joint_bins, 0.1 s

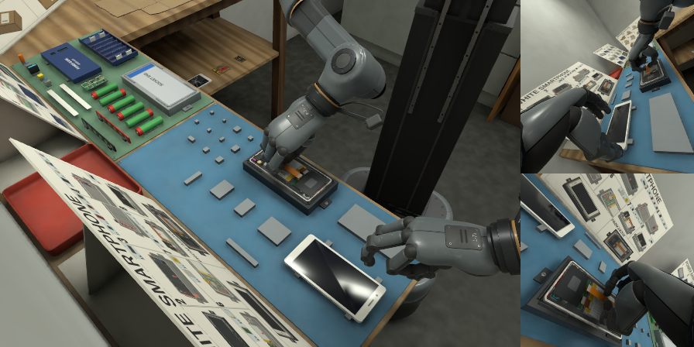R joints 4 35 -53 110 -21 -89 79, 444 -198 34, -2 -26 -97, 91 -40 9, 0, tips 17 34 108, 25 57 109, 6 44 71, -13 40 64. L joints 86 40 -124 69 -146 -34 -124, 577 56 81, 10 -33 -94, -25 91 -34, 60, tips 17 -8 124, 27 -84 125, 6 -85 124, -13 -41 67. Torso joints 753. Camera 934 34 604, -58 -33 -74, -49 87 -1

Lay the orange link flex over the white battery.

129 128 128 127 129 128 129 0 128 128 128 128 128 128 128 128 128 128 128 128 128 128 128 128 128 128 128 160 128 128 128 128 128 128 128 128 128 128 128 128 128
